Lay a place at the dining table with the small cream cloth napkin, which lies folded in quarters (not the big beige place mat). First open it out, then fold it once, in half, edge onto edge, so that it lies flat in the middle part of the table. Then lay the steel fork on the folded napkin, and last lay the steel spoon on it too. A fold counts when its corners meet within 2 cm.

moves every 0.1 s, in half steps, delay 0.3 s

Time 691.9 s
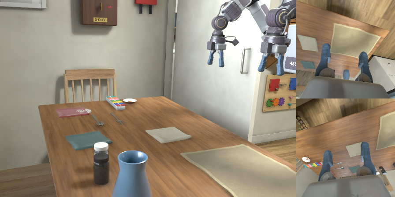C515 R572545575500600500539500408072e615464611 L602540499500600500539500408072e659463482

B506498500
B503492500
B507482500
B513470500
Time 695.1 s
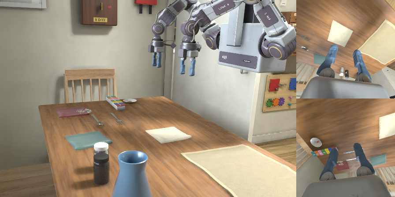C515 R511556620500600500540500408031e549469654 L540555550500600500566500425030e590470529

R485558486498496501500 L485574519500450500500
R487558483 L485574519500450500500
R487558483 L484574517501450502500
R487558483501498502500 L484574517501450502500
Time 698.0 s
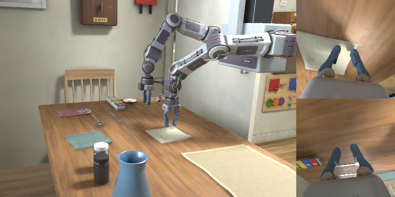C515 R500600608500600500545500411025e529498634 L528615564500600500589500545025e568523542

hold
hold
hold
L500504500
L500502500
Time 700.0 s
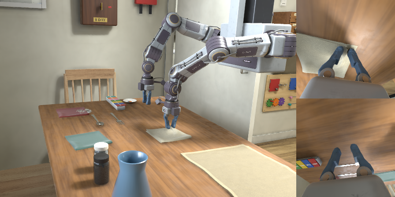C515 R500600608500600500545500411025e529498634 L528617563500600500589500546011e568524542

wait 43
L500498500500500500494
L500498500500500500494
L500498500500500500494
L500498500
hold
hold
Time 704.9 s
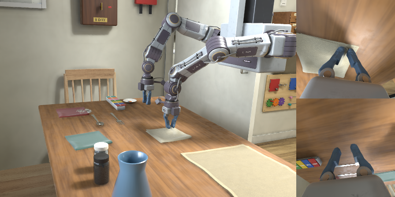C515 R500600608500600500545500411025e529498634 L528617564500600500589500546002e568524542

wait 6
R503500495 L500486494500514500500
R503498491 L500472487500528500500
R508498485 L500462479500540500500
R509500483 L500460473500546500500
R511500482 L500468473501548502500
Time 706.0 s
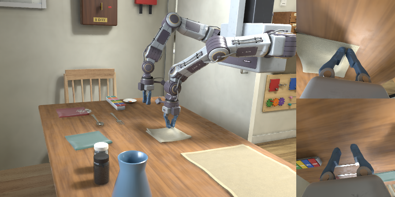C515 R500600607500600500545500411025e529498634 L528616563500600500590500543002e568522541

R509502483 L499476477501546504500
R511502482 L499484477503546503500
R512504484 L500488479504548505500
R514504483 L501490475504548505500
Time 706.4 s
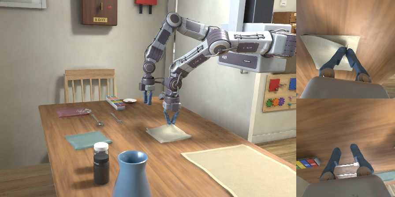C515 R501600605500600500545500411025e529498632 L528610559499600500598501519002e568515538

R513504481 L503492474504550505500
R515504479 L502494472506550505500
R515504479 L500494473506550505500
R515504479 L500494473504548505500
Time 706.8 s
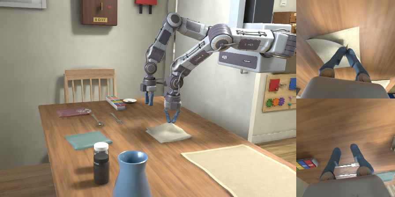C515 R503601602500600500545500411025e529499630 L528608556497600502600503493002e569511534

R515504481 L500494473504548505500
R515504481 L500494473504548505500
R515504481 L500492473504550505500
R515504479 L501492475504550505500
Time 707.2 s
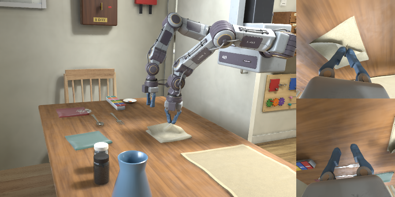C515 R505602599500600500545500411025e529499628 L528607551495600506594506467002e569508531

R517504478 L501494477504550505500
R518506476 L501494477506548507500
R523506472 L501496475506548507500
R532510461 L500496473505548509500
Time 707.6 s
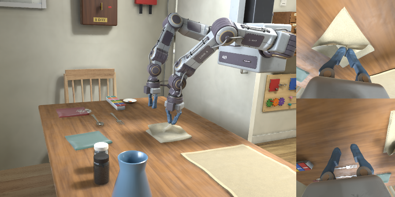C515 R508602596500600500545500411025e530500626 L528606547495599509581510442002e570506528

R542512450e506514471 L498498473505548511500
R547514442 L496498474506548513500
R550516437 L495498475506548513500
R552516437 L495500476506548513500
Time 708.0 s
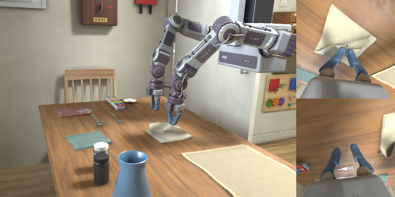C515 R512603591500600500545500411025e531501622 L528605543494599514563515423002e571504525

R552516435 L495500476506546513500
R553516434 L496500480506542513500
R552516435 L497500482505538511500
R552514435 L499500490503530510500
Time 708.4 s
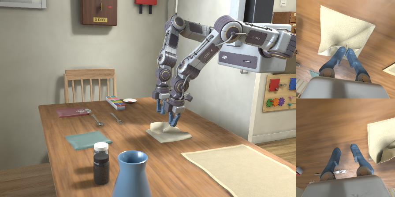C515 R519606581500600500545500411025e533504615 L527605539491598519539521410002e572504523

R548514436 L500500494500524506500
R544514439 L499500498499518504500
R537512447 L499500498499512502500
R525508463 L500500500501508502500
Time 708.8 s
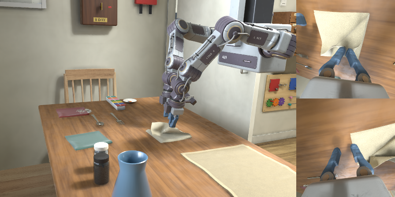C515 R527608570500600500545501411025e536508607 L527605537490597524519525405002e572504521

L500500500
hold
hold
hold
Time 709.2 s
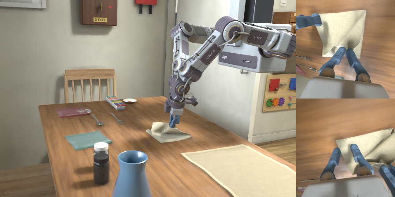C515 R533610562500600500545500411025e540510602 L527605537490597524512525404002e572504521

hold
hold
hold
hold
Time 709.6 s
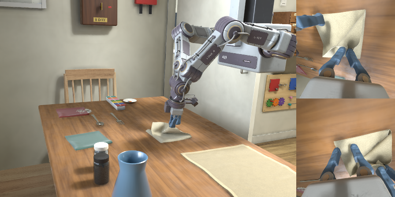C515 R533610562500600500545500411025e540510601 L526605537490597524511525404002e572504521

hold
hold
hold
hold
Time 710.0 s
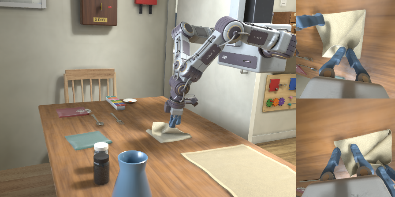C515 R533610562500600500545500411025e540510601 L526605537490597524511525404002e572504521

hold
hold
hold
hold
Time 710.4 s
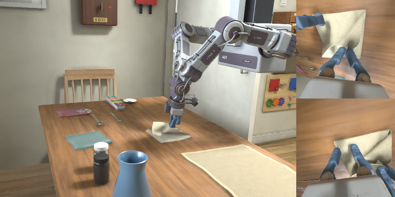C515 R533610562500600500545500411025e540510601 L526605537490597524511525404002e572504521

hold
hold
hold
hold
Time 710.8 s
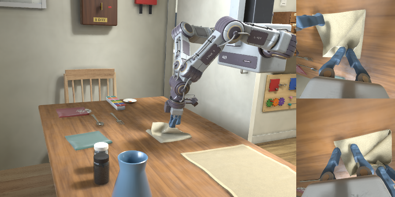C515 R533610562500600500545500411025e540510601 L526605537490597524511525404002e572504521

hold
hold
hold
hold
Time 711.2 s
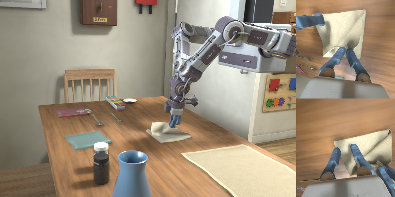C515 R533610562500600500545500411025e540510601 L526605537490597524511525404002e572504521

hold
hold
hold
hold
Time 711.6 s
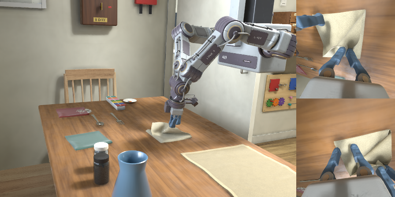C515 R533610562500600500545500411025e540510601 L526605537490597524511525404002e572504521

hold
hold
hold
hold
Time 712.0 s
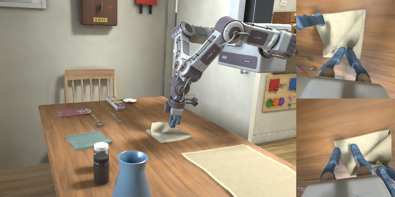C515 R533610562500600500545500411025e540510601 L526605537490597524511525404002e572504521

hold
hold
hold
hold
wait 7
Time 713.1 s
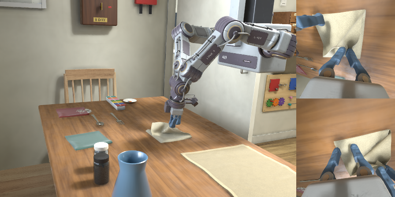C515 R533610562500600500545500411025e540510601 L526605537490597524511525404002e572504521

hold
hold
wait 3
R496514501
R494526502
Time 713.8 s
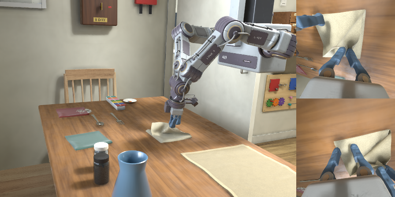C515 R533610562500600500545500411025e540510601 L526605537490597524511525404002e572504521

R492532502
R495530504500498500500
R496528501
R498524501
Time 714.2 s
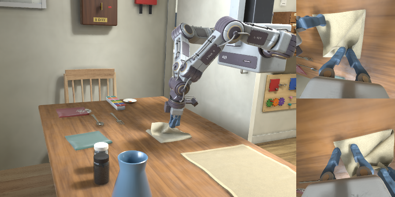C515 R532613562500600500545500411025e540513601 L526605537490597524511525404002e572504521

R500516500
hold
hold
hold
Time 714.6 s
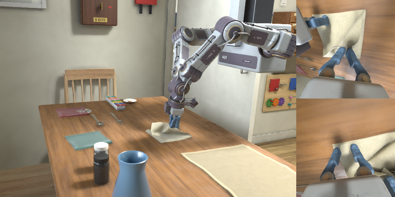C515 R532617562500600500546500411025e540516600 L526605537490597524511525404002e572504521

hold
hold
hold
hold
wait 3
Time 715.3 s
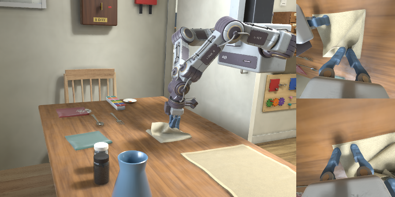C515 R532617562500600500546500411025e540516600 L526605537490597524511525404002e572504521

R500502500500500500490
R500502500500500500490
R500502500500500500490
R500502500500500500490
hold
R500500500500500500497
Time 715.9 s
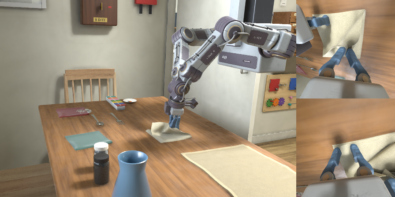C515 R532617562500600500546500411017e540516600 L526605537490597524511525404002e572504521

hold
hold
hold
hold
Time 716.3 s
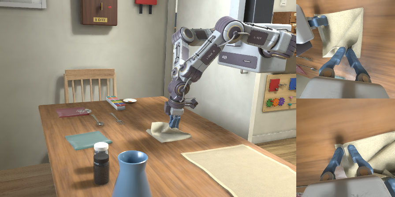C515 R532617562500600500546500411012e540516600 L526605537490597524511525404002e572504521

hold
hold
hold
hold
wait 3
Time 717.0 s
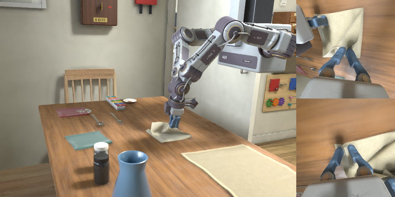C515 R532617562500600500546500411012e540516600 L526605537490597524511525404002e572504521

hold
hold
hold
hold
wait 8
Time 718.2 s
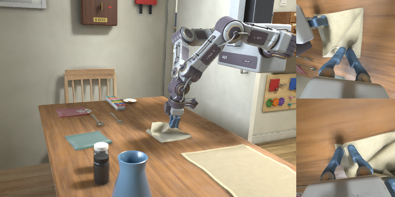C515 R532617562500600500546500411012e540516600 L526605537490597524511525404002e572504521

hold
hold
hold
hold
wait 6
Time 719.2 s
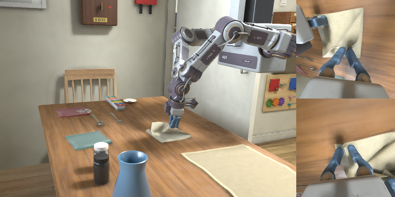C515 R532617562500600500546500411012e540516600 L526605537490597524511525404002e572504521

hold
hold
hold
hold
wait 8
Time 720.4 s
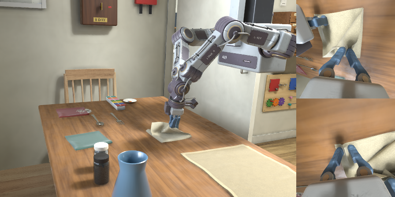C515 R532617562500600500546500411012e540516600 L526605537490597524511525404002e572504521

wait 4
R500500500500500500494
R500498500500500500494
R500498500500500500494
R500498500500500500495
hold
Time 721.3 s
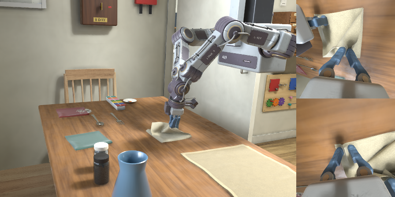C515 R532617562500600500546500411011e540516600 L526605537490597524511525404002e572504521

hold
hold
hold
hold
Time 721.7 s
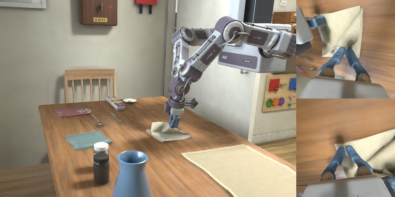C515 R532617562500600500546500411002e540516600 L526605537490597524511525404002e572504521

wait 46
R501498502
hold
hold
hold
R500500500500500500511
hold
hold
hold
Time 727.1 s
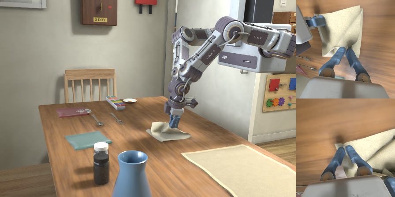C515 R532617563500600500546500411002e540516601 L526605537490597524511525404002e572504521

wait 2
R500500500500500500487
hold
R500498500
hold
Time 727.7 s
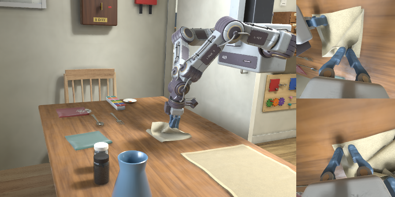C515 R532617563500600500546500411013e540516601 L526605537490597524511525404002e572504521

hold
hold
hold
hold
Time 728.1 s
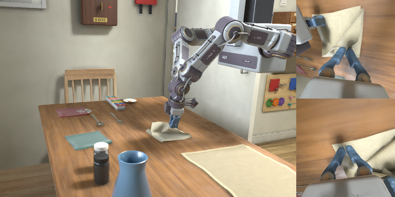C515 R532617563500600500546500411002e540516601 L526605537490597524511525404002e572504521

hold
hold
hold
hold
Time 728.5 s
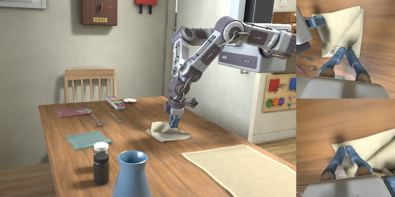C515 R532617563500600500546500411001e540516601 L526605537490597524511525404002e572504521

hold
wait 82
R495488497499494502500 L501492498498498499500
R491474497497486505500 L502484493495494497500
R486460494497476509500 L501474489494492495500
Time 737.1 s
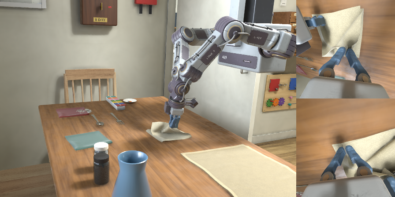C515 R532617563500600500546500411001e540516601 L526605537490597524511525404002e572504521

R483454492497472511500 L500472487494492495500
R485456492497472511500 L500472487494492495500
R488464493498478509500 L501478489
R491476497499486504500 L500484494497496497500
